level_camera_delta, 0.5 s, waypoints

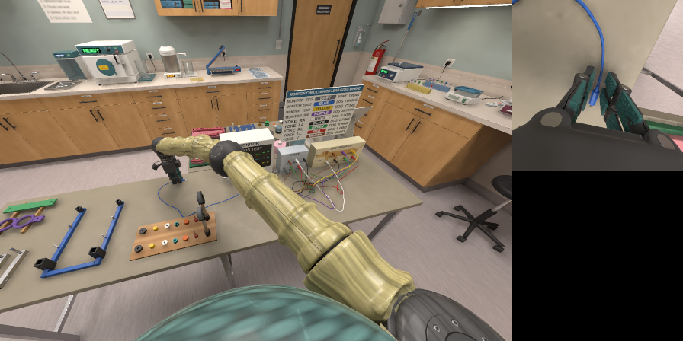R -457 697 700, 2 100 1, -20 0 98, 21. Base. Head -16 42. Camera 1516, 0 67 74, 100 0 0

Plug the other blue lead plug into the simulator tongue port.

R500503500500500500490 E501500
